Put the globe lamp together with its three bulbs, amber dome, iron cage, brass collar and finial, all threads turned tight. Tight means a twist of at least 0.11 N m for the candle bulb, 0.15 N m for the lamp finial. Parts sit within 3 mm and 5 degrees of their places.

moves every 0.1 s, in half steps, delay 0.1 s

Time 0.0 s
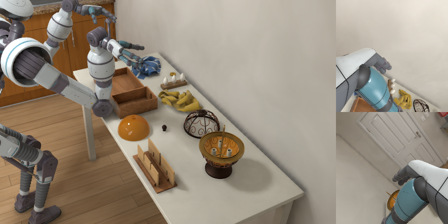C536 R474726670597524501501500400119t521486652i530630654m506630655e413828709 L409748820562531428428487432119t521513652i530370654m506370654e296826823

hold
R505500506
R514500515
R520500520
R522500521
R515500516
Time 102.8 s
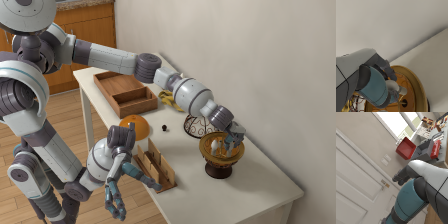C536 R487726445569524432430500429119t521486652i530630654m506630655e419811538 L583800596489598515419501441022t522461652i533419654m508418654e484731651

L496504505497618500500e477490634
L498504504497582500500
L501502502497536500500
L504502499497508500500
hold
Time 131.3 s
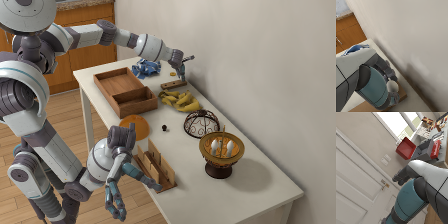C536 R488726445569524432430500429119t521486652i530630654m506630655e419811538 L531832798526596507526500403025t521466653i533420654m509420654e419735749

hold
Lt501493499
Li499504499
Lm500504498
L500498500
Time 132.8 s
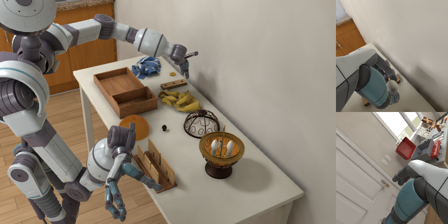C536 R488726445569524432430500429119t521486652i530630654m506630655e419811538 L536812772527596506520500402023t522464653i533420655m509420654e417728752

L526482389500510500500
L526480389498512501500e528504484
L524482390498514501500e532502483
L524482390500514500500t500492498i500505498m500504499e534504482
L524486390500514500500t500493498m500503499e536508477
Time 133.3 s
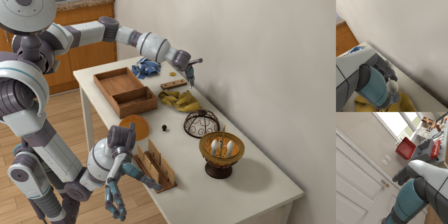C536 R488726445569524432430500429119t521486652i530630654m506630655e419811538 L543808744527596503510501401023t522464653i533420655m509420654e424729748

L527482391498514501500t500494498i499504498e537508476
L527480391498516501500i499503499e538506473
L521488390498516501500e539508472
L524480390499518498500e540506469
L524482390500518500500e543508467
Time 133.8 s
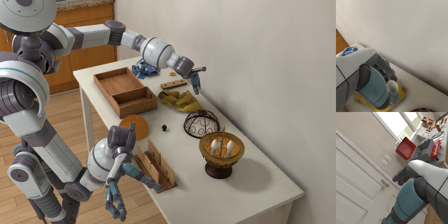C536 R488725445569524432430500429119t521486652i530630654m506630655e419811538 L550803715527596499497500400024t521465653i533420654m509420654e433731742

L524482390500518500500e545508463
L524484390500516500500e545508460
L527480391500516500500e545506457
L524484390498516501500e549506455
L524486390498516501500e549506452
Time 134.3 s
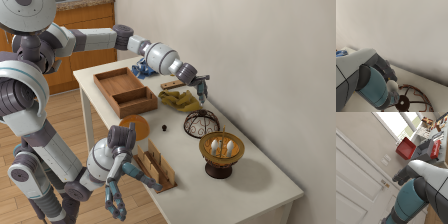C536 R488726445569524432430500429119t521486652i530630654m506630655e419811538 L556799687527596496482501402024t521465653i533420654m509420654e445733732

L524482390500514500500e549504449
L527480391499514498500e550502444
L524482390499512498500e549504439
L524482390500512500500e550502437
L524482390500510500500e550502431
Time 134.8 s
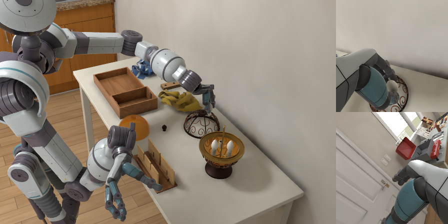C536 R488725445569524432430500429119t521486652i530630654m506630655e419811538 L563794658526596492470500405024t521465653i533420654m509420654e457734718

L524484390500510500500e549502427
L526480389499508498500e547498423
L526484389500508500500e546498419
L524488390500508500500e544500416
L523494399500506500500e537500421
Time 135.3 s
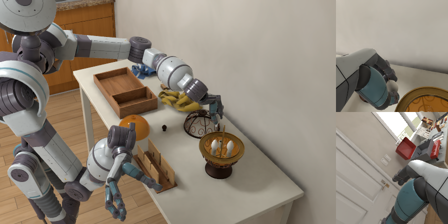C536 R488726445569524432430500429119t521486652i530630654m506630655e419811538 L570790630525596490462500407024t521465653i533420654m509420654e470734699

L520498411499504498500e529500427
L514510436
L506518462
L502514486500502500500
L500506497
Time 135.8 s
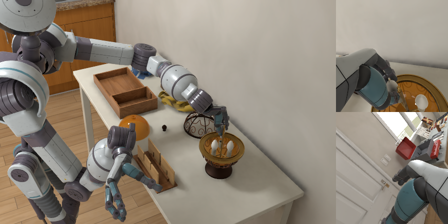C536 R488726445569524432430500429119t521486652i530630654m506630655e419811538 L574792612525596489460500408024t521465653i533420654m509420654e477735682

hold
hold
L501506502497500500500
L504510502496500501500
L502512503494502502500
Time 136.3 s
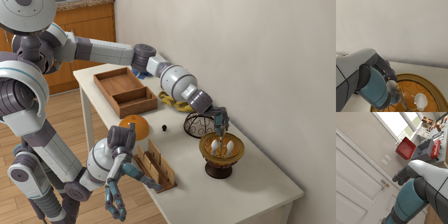C536 R488726445569524432430500429119t521486652i530630654m506630655e419811538 L574792612525596488459500409024t521465653i533420654m509420654e477736682

L504510502495502504500
L502512503
L500514500
L499518498
L500516500
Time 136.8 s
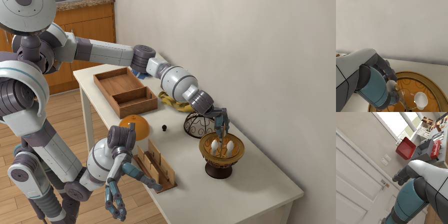C536 R488726445569524432430500429119t521486652i530630654m506630655e419811538 L574796613523596485459496409024t521465653i533420654m509420654e476738683

L500518500
L500516500499506498500
L501510502499540498500e487492548
L504502505499578498500e473478586
L506500505499600498500t502492499i499505499
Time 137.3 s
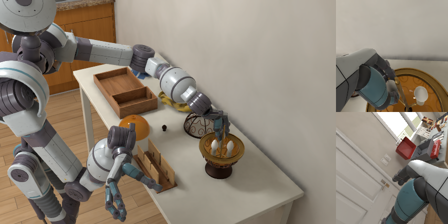C536 R488726445569524432430500429119t521486652i530630654m506630655e419811538 L574800613520596482443496418024t521464652i533420654m508420654e474739686

L506500505499604498500t502491498e464478588
L507500502499596498500t502489498i499506499m500504499e474470571
L507500499499586498500e485464549
L506498498497578500500
L506498498497572500500
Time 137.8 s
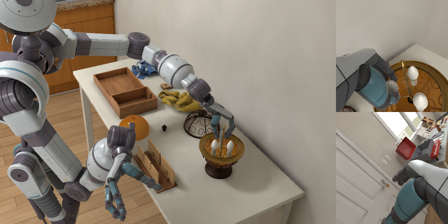C536 R488726445569524432430500429119t521486652i530630654m506630655e419811538 L574800613501597474402496480023t522465653i533421654m508421654e468731705

L506500498497566500500
L506498498496562498500
L506498495497560500500
L506498495499560498500
L505498494499564498500
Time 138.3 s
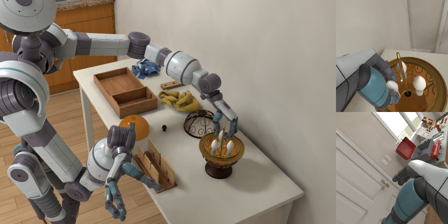C536 R488725445569524432430500429119t521486652i530630654m506630655e419811538 L575800613485596478410495542023t522465653i533422654m508421654e468731704

L506498495497566500500
L506498495498560501500
L504498495500538500500
L502498496500516500500
hold
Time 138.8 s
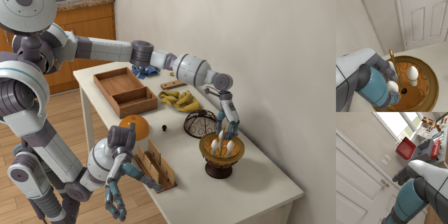C536 R488726445569524432430500429119t521486652i530630654m506630655e420811538 L575800613477596486437496578023t523466653i533422654m508422654e473735692

Lt499488497i500503499
Lt499491498i500502499m500501500
Lt500498500i500501500
Lt501500500i499500500m500500499
Lt501501500i500499500m500499500
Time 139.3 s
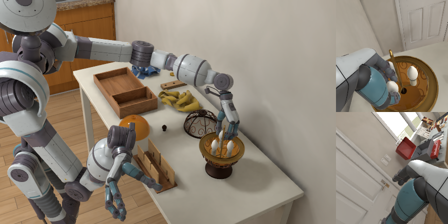C536 R488725445569524432430500429119t521486652i530630654m506630655e419811538 L575800613476596486438496578025t522467654i533422654m508421654e474735691

hold
Lt500500499i500498500m500498500
Lt500501499i500497500m500497500
Lt500502500
L500500500500494500500
L498500501500472500500
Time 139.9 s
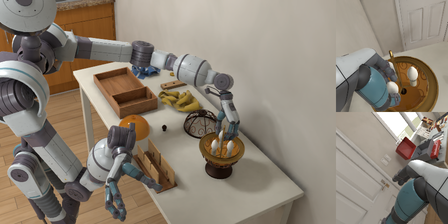C536 R488726445569524432430500429119t521486652i530630654m506630655e419811538 L575799612476596486438496578030t523470653i533419654m508418654e474735691

L496500505499448498500t500498500i500498500m500499500
L494498505499438498500
L492498506498436497500t499498500m500499500
L494498502498438497500e472508542
L493502501499438498500e470542526
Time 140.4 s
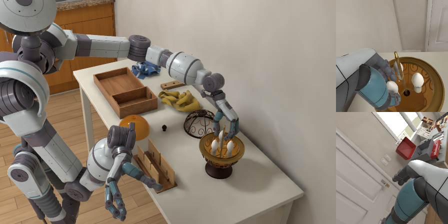C536 R488725445569524432430500429119t521486652i530630654m506630655e419811538 L575799613485596478412497546031t522469653i533417654m509417654e468733703

L494502499499434498500e469574506
L496502501500428497500m501499500e469596486
L497498502500420497500e471614456
L496500501502404499500e478628416
L494504499502390499500t500497500i500501500m500502500e497604391
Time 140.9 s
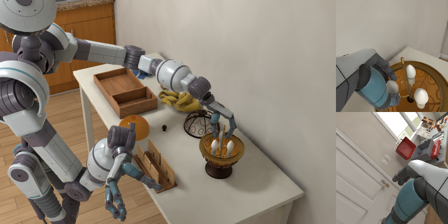C536 R488725445569524432430500429119t521486652i530630654m506630655e419811538 L574799613503596472401499488032t522469653i533417654m509416654e461751703

L495506494503384500500t500494500i500504500m500504500
L498502494504396502500m500504500
L498502494504436502500t500499499i500504500m500504500
L500506500504490502500t501495499i500499500m499500500
L502508506504552502500t501489497i500502499m499503498e485490559
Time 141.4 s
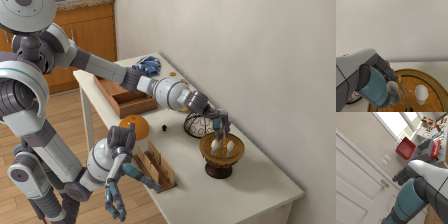C536 R488726445569525432430500429119t521486652i530630654m506630655e419811538 L574799612523596483444499417025t521466654i533420654m509419654e463767677

L502508509503594500500t502483495i499505498m499506497e471480603
L503506510500606500500t501483495m500507497e469474607
L505504509499604498500t499484496i499506499m500507498e476470587
L506504508499594498500e486468564
L506502508497584500500t497485496
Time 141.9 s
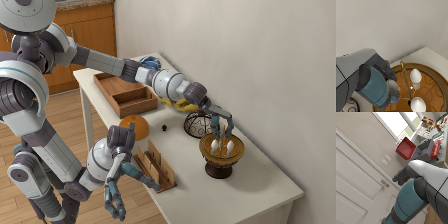C536 R487726445569524432430500429119t521486652i530630654m506630655e419811538 L574800612507596475404500473022t524463653i533420654m509420653e459762696

L505504506497578500500
L505504504497576500500e518466504
L505504504498572501500
L507504502498572501500t497486496
L507504502500572500500
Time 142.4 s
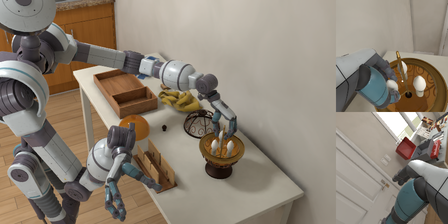C536 R487726445569524432430500429119t521486652i530630654m506630655e419811538 L574800613489596475409500541022t523462653i533420654m509419654e462753700

L507504502499570498500t497489497i500505498m500506498
L504504502497548500500t499496499i500502499m500502499
Lt500501500i500499500m500499500
L502502503501504502500
Li499499500m500499500
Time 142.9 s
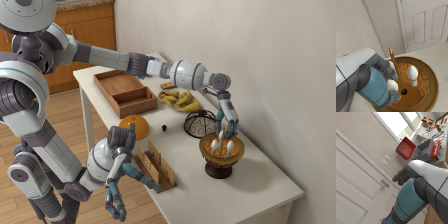C536 R488726445569524432430500429119t521486652i530630654m506630655e419811538 L575800613479596482436501577023t524463653i534420654m509419654e469750689

Lt499501500i499499500m500499500
L500502500t500502500i499499500m500498500
L500502500i500499500
L500502500500496500500t500501500m500499500
L498500501500472500500m500501500e481504537
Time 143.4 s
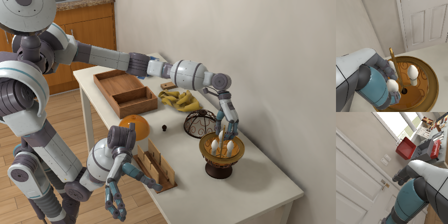C536 R488726445569524432430500429119t521486652i530630654m506630655e419811538 L575800614479596483436500577029t523466653i533417655m509416654e469750688

L494500502500444500500e460528556
L492498503500426500500e446562544
L493498501499422498500e444584513
L497498502499420498500i500501500e454572503
L497496500500420500500
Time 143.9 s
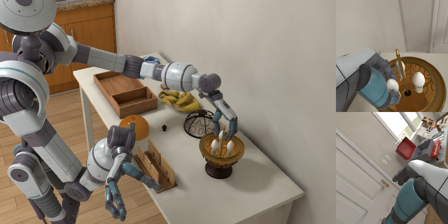C536 R488726445569524432430500429119t521486652i530630654m506630655e419811538 L574800614487596476411499546029t523466653i533416655m509417654e460760696

L497500500500420500500
L495500496500414500500t499501500
L495500496501406502500
L495500494503396500500t498501500i500503500m500502500
L498500491503388500500i500501500m501500500e529524387
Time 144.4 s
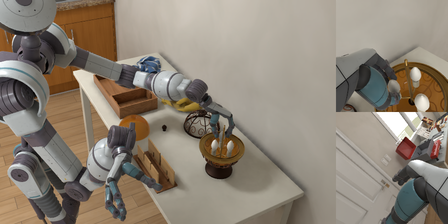C536 R488725445569524432430500429119t521486652i530630654m506630655e419811538 L574800613506596472403499476029t523467653i533417655m509417654e455771690

L497502490503398500500t500494499i500502499m500502499e533510386
L499500493504440502500t501487498i500504499m500504499
L500502500504496502500t502482496i499507498m499507498
L503504508503558500500
L504506512502598499500t502484496i499507499m500507498e473486609
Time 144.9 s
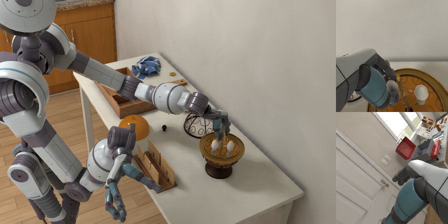C536 R488726444569525432430500429119t521486652i530630654m506630655e419811538 L574799612523596484444499417024t521464653i533420654m509419654e460774672

L506506511502610499500e476474612
L506504508499606498500i499507498e484466591
L506504505499598498500t499484496e495464565
L506504505497588500500t498485496
L505504504497582500500
